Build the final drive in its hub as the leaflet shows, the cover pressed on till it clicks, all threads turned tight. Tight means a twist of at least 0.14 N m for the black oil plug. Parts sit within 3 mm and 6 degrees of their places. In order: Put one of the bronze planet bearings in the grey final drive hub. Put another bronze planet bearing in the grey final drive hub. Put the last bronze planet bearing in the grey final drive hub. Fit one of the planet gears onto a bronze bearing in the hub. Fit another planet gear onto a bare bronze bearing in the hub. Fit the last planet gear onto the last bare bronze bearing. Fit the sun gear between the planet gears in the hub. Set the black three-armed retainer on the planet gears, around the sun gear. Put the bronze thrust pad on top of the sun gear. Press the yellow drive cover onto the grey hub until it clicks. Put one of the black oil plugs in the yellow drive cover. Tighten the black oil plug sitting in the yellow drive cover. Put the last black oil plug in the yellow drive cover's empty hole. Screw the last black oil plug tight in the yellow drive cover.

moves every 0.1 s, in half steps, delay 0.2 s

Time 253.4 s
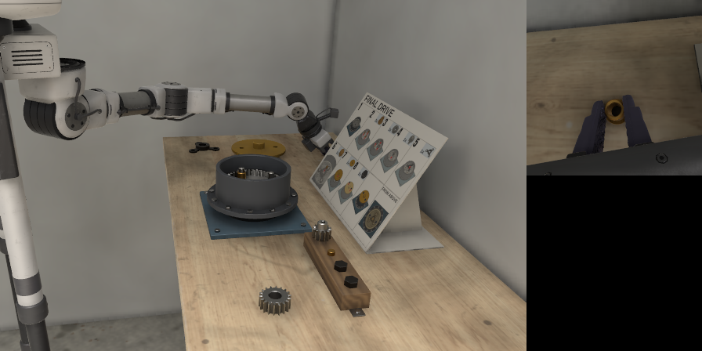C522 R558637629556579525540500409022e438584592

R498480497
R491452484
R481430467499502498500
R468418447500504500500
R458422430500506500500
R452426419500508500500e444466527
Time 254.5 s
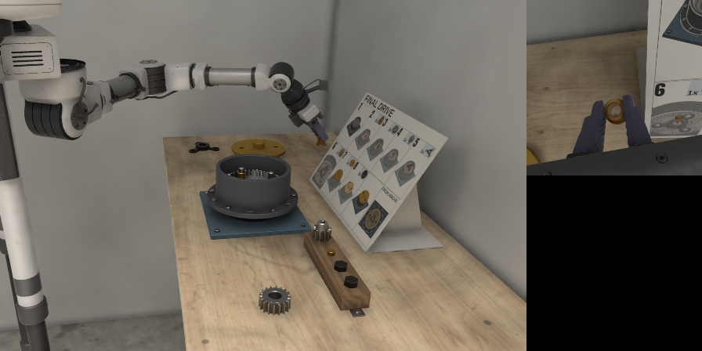C522 R544609604558579522535500406022e420569601

R441470400500506500500
R440482398498508501500
R439492397498508501500
R441500396498506501500
R441504396498506501500
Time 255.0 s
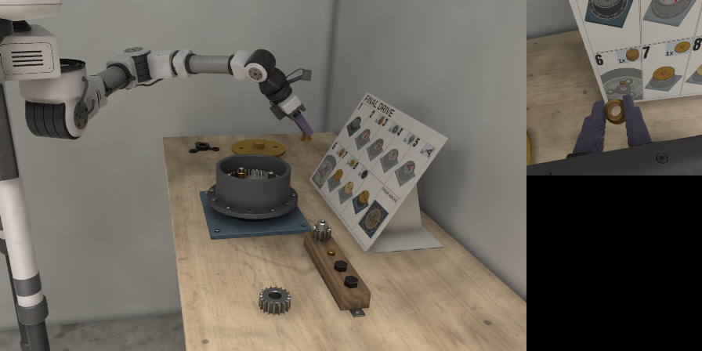C522 R528601578559578518529500404022e411563603

R441506396500506500500
R439506397500506500500
R441506400500506500500
R451506418498506501500
R464504437
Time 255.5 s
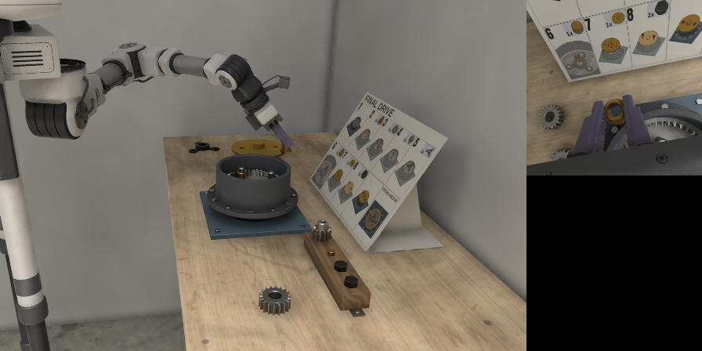C522 R515602554560578515524500403022e411560603

R480502465
R492500486501502502500
hold
hold
hold
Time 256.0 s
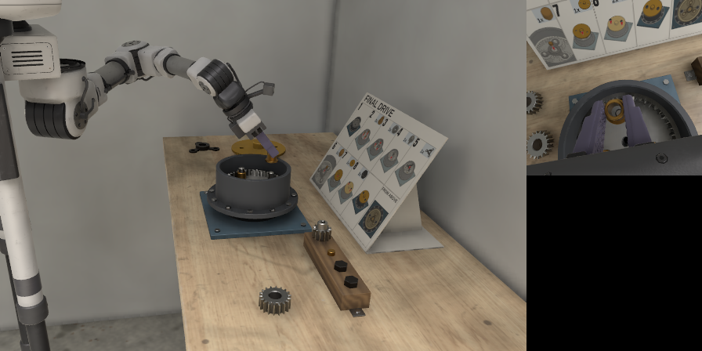C522 R508602544560579514522500402022e413559602

R500518500
R500534500
R500538500
R500528500
R500522500
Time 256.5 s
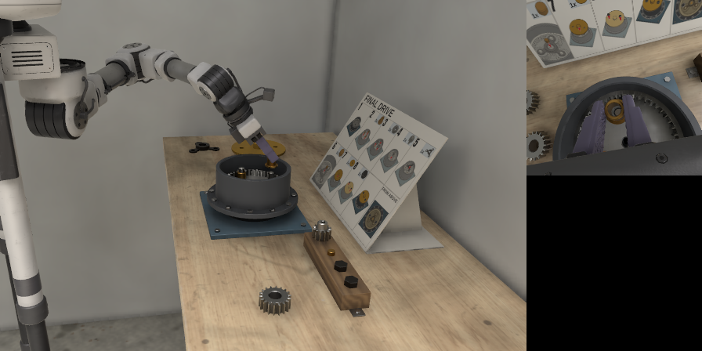C522 R509607544560579513522500402022e413562603

R500522500
R500526500
R500534500
R500542500
R500550500
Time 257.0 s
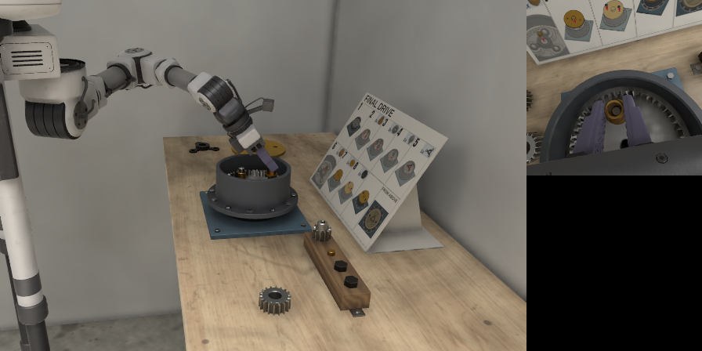C522 R509612544561578514522500402022e414565603

R501558502
R504556502
R504542502
R503528501
hold
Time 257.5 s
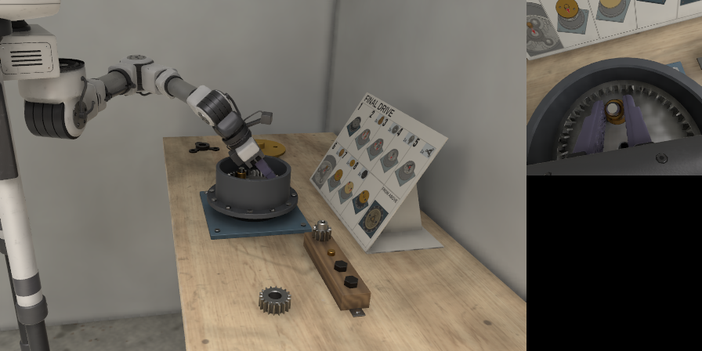C522 R509620544562578514522500402022e414570603

hold
R501516502
R500508500
R500502500e503486498
R498498501
R498496501
hold
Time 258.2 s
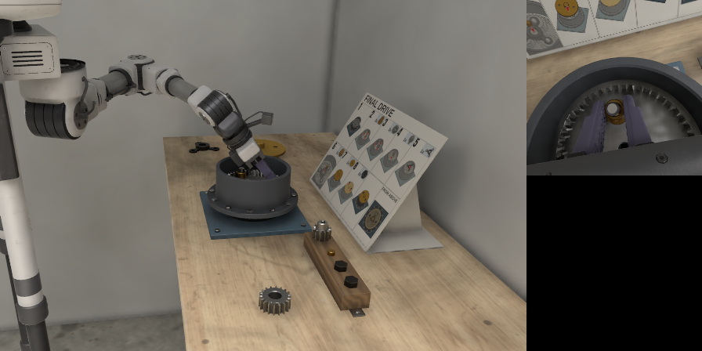C522 R509620544560579514522500402022e414568603

hold
R500498500501500502510
R500500500
hold
R498500501500500500500
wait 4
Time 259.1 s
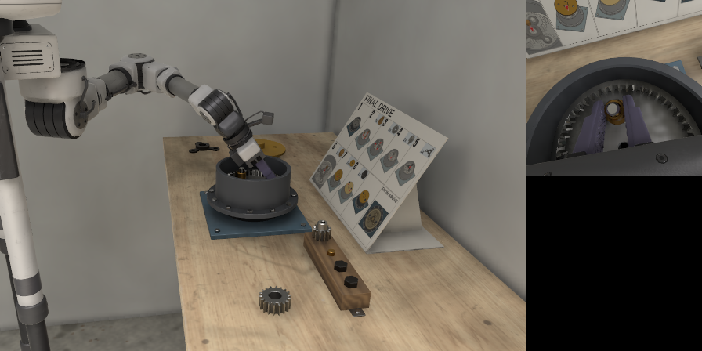C522 R509620544560579514522500402032e414568603

hold
R500486500
R500470500
R500450500
R499438503
R493432520499498503500
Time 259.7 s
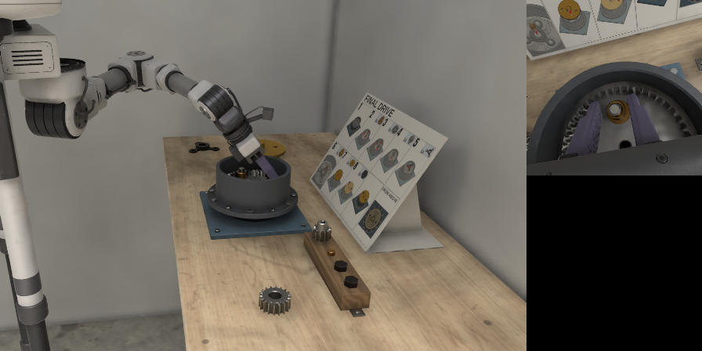C522 R509613544560579514522500402032e414565603

R485436543498496508540
R476452571498492513540
R469468591497490515540
R466478602495488516540
R466486602494488517528
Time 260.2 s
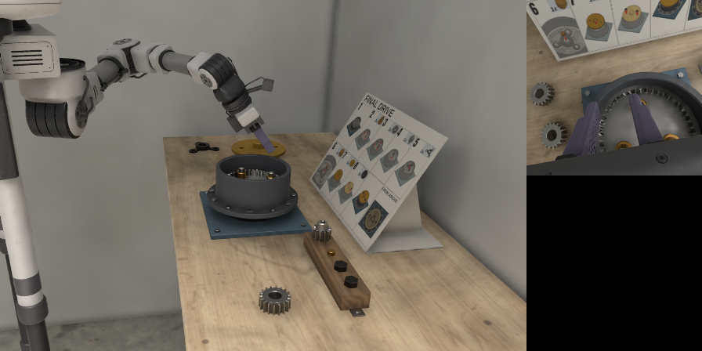C522 R504601556553583515526501403050e403558604

R467516592494486517500
R471552579494486517500
R474580568495488516500
R477590561495488516500
R477592557493488516500
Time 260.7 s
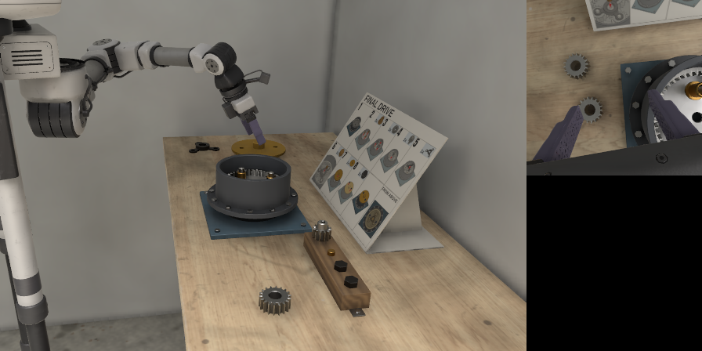C522 R496607578539591515536500407078e392561606

R478590554493488516500
R480574546495490512500
R487554533496494509500
R494528517
hold
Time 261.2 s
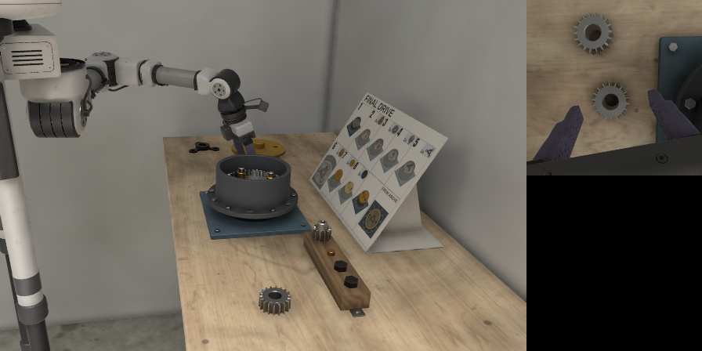C522 R491627590527595513544500410078e389569607

hold
R499500498
hold
R500512500
R504532502
R506546503
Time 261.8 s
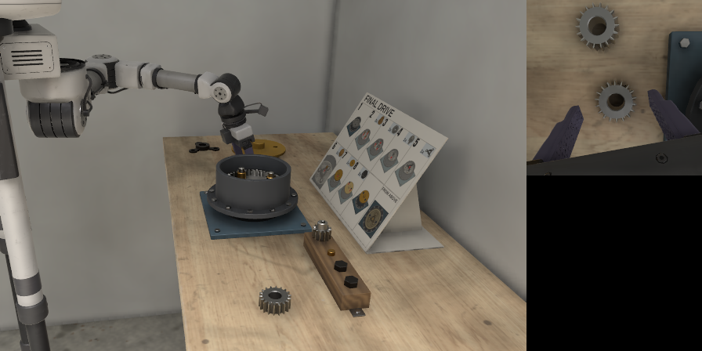C522 R491629591526596513544500410078e389570607

R505544502
R503532501500500500470
R501518502
hold
hold
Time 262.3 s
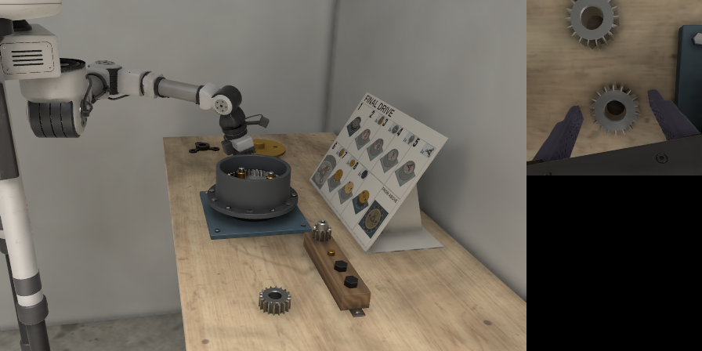C522 R492638591526596513545500410078e390575607

hold
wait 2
R500492500
R501478497500498500500
R501448490500494500500
R500418479500488500500
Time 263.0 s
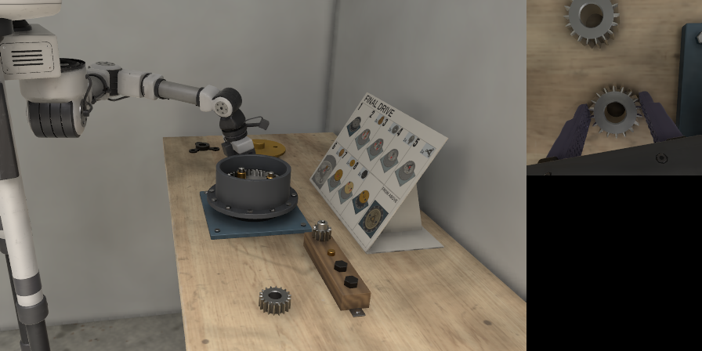C522 R492637591526596513545500411059e390574607

R501398465502478499500
R501394453500472500500
R502396446500468500500
R501398444500466500500
R500402440500466500500
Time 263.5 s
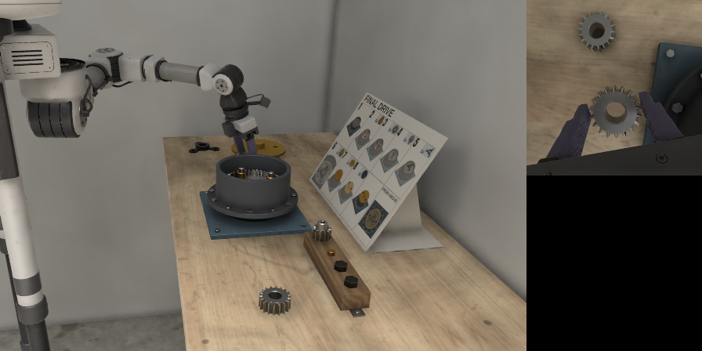C522 R492617584524596517558500419059e395561605

R501414433500466500500
R503450416500466500500
R502488398500466500500e576468475
R503512388500468500500
R502518386500468500500
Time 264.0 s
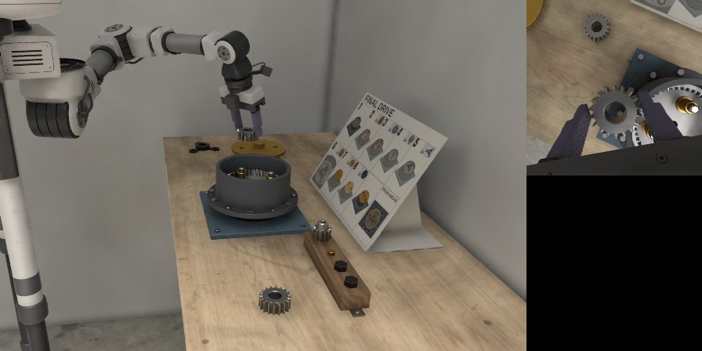C522 R493598566518596523580500439059e409547600

R503518388500468500500
R502518391500468500500
R501514409500472500500
R500510431500480500500
R500502463500488500500
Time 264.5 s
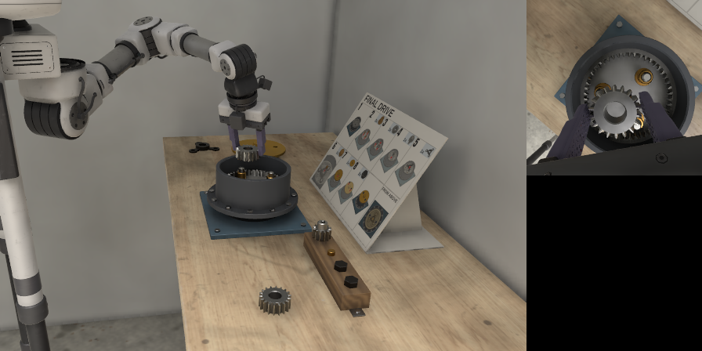C522 R493603537510596528594500465059e431542590

hold
R500498500
hold
hold
R499516498497502499500
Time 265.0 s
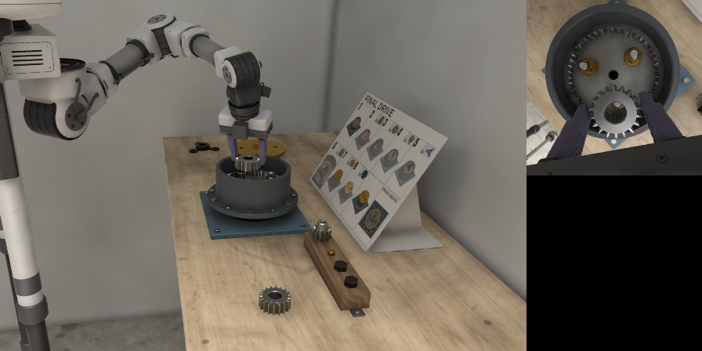C522 R493604532508596528595500470059e435541587

R500532496
R498538497
R501528497
R499522498
R500520500
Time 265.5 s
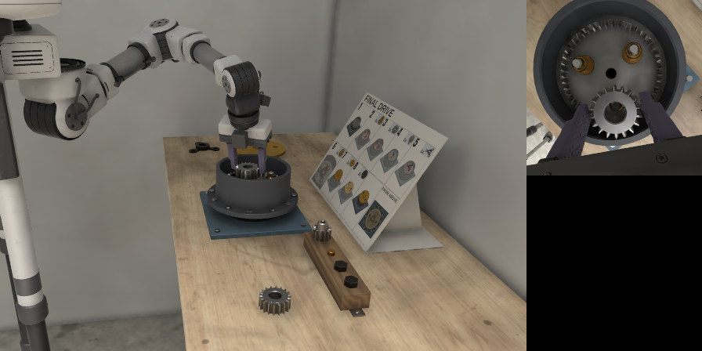C522 R493610531509596527595500469059e436544588

R500524500
R500530500
R500536500
R500534500
R499522498
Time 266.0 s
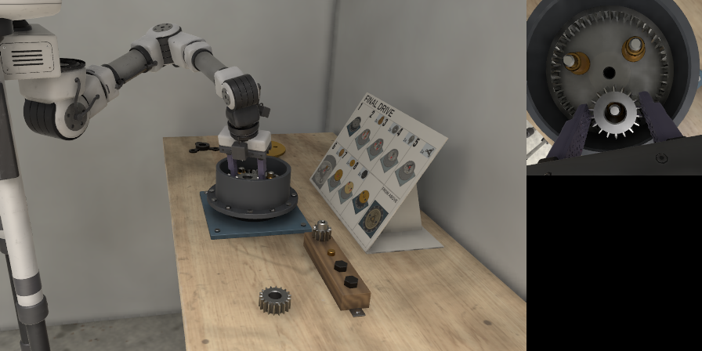C522 R494617531509596527595500470059e437547588

hold
hold
R500502500500500500510
R500500500500500500506
hold
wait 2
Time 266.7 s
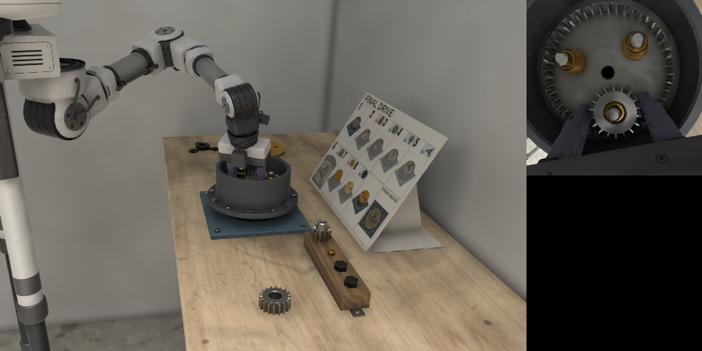C522 R494620531509596527595500469061e438548588

hold
hold
R500486500
R500470500
R500450500e489484501
R500440504
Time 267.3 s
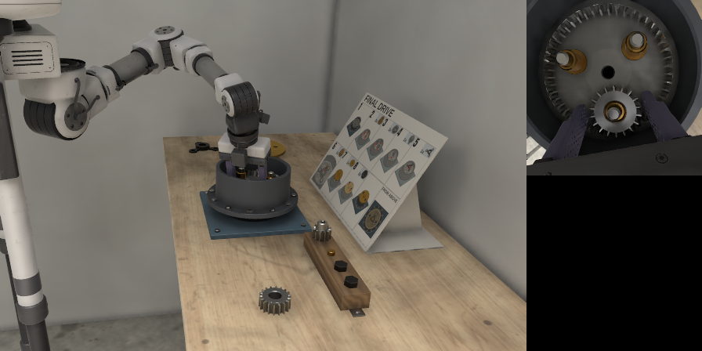C522 R494617531509596527595500469065e437547588

R505438525503506501500
R513444550506512499513
R522460579510518497500
R527478600513522495500
R530494609515526494500
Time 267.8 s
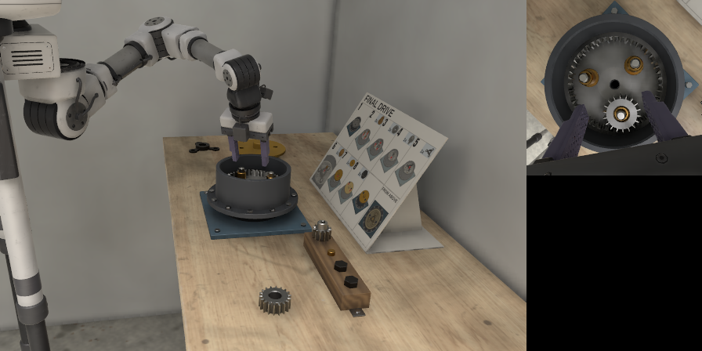C522 R496604540512595530593500463065e430542590

R530506609514528492500
R529520608513528490500
R530534605513528490500
R529546599513528490500
R528554594513528490500
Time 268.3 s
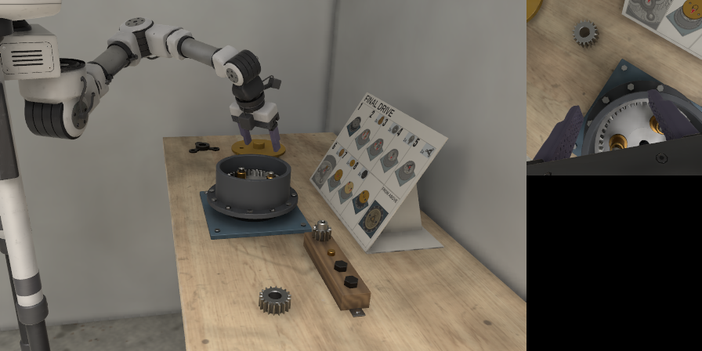C522 R503606567526590536582500442078e415546598

R526558594512528489500
R526558591510526490500
R526558591510526490500
R528556585509526488500
R520548571507522489500
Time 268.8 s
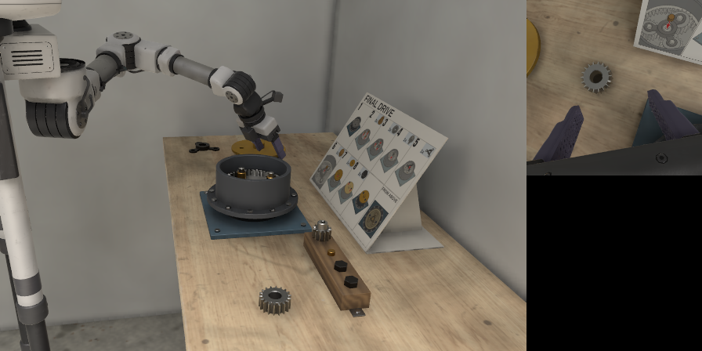C522 R510620590541583537566500425078e404556604

R516534553505516493500
R509518527502508496500
R503506510501504497500
R500502500
hold
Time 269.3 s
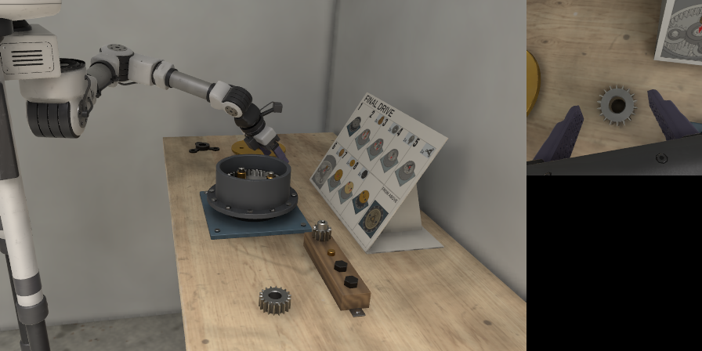C522 R513627602550579535557500418078e398563606

hold
hold
R506520503
R512542509
R514552508
R508544507500500500470
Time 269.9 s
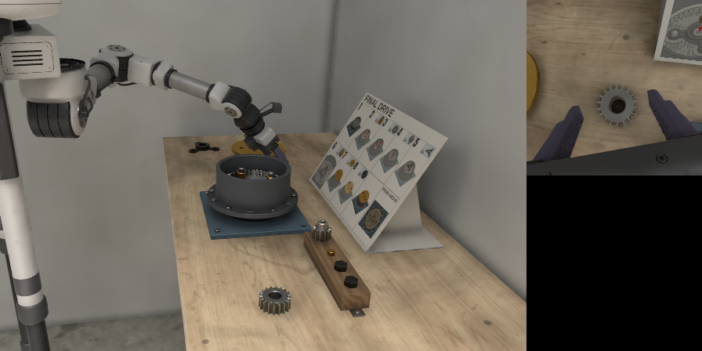C522 R513630602551579534556500417078e400566606

R504526502
hold
hold
hold
hold
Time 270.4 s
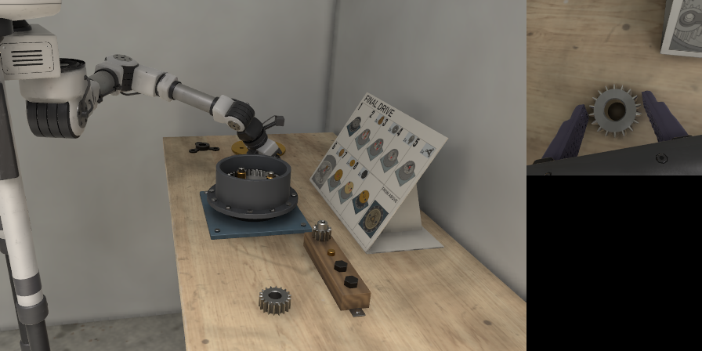C522 R515637604551579534556500417059e401570606

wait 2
R500492500
R501480497
R498450485500504500500
R496422465500508500500
R492406442500512500500e492440493
R492408424502516499500e495442491
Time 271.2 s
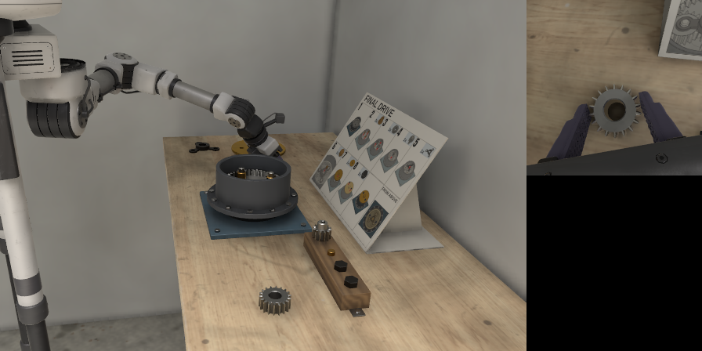C522 R515629601551579533554500416059e400565606

R491410415502518499500e494442490
R490412414500518500500e494446490
R490412414500518500500e499448487
R491420411500518500500e502452487
R489448400500518500500
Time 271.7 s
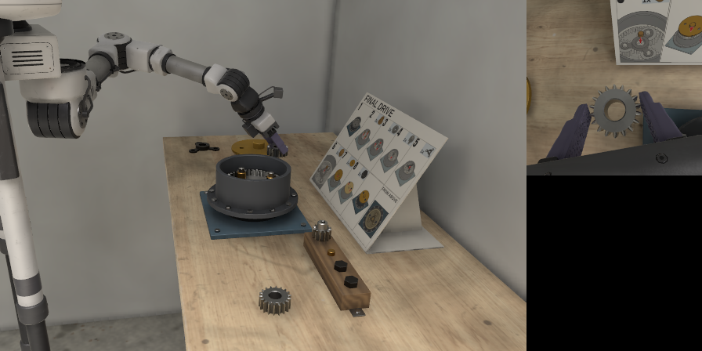C522 R513607581555579526542500409059e399551603

R487478388499518498500
R487502381499518498500
R487510383500518500500
R488510401500516500500
R490508425498512501500
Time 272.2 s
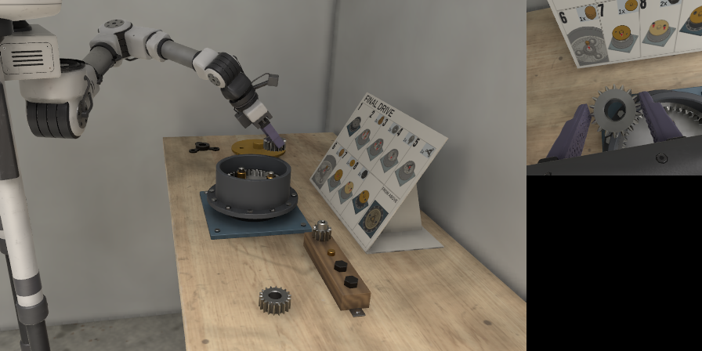C522 R510601556559579518529500404059e406546600

R493504460
R498500485500502500500
hold
hold
hold
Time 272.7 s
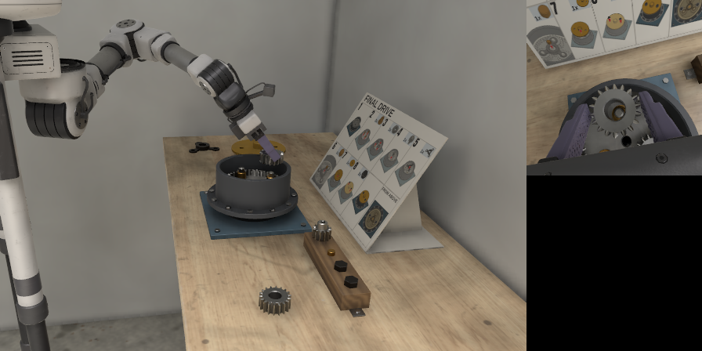C522 R509603543560579513522500402059e411546599

R501516502
R501532502
R500536500
R500526500
R498520501
R498520501
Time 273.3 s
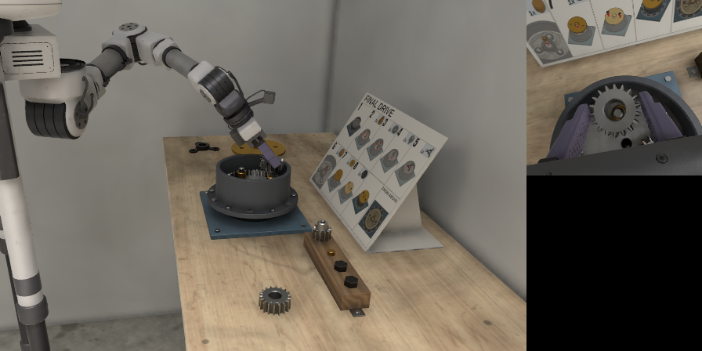C522 R509609543560579513522500402059e412549600

R497526499
R500532500
R500536500e506516503
R499534498e506516503
R499520498e504510502
